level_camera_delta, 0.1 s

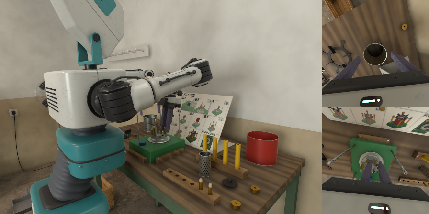R 13 289 928, -16 98 -13, 64 0 -77, 24. L -82 272 1268, 0 100 0, 91 0 42, 118. Base. Camera 398, -1 18 98, 100 3 0

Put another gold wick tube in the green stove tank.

R502472496 L500500500 B500500500
